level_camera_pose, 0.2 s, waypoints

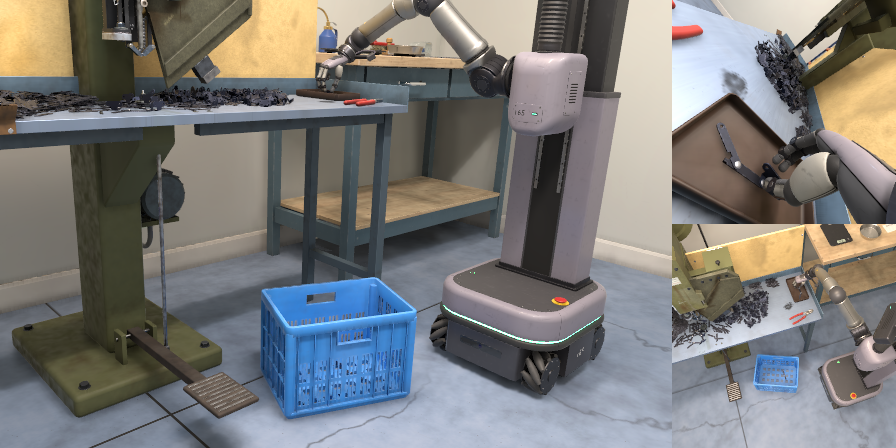R -21 113 1968, -14 99 0, -86 -12 -50, 17, tips 13 24 105, 20 54 105, 5 54 105, -9 34 55. Camera 903, 1 28 96, 100 -4 0
R495528742486599500414488450017t500500500i500500500m500500500r500500500

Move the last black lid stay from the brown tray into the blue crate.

R495530742486599500414488450017
